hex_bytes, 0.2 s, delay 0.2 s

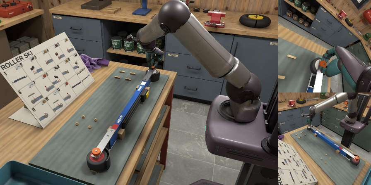R 74 584 1141, 0 100 0, 51 0 86, 20, tips 14 28 124, 24 63 125, 6 64 125, -10 43 56, -22 42 51. Base. Camera 676, 0 55 83, 100 -1 0

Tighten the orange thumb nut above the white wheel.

7F88017FF7FF808D4AF44800800800800800800800800800800800800800800800800800800
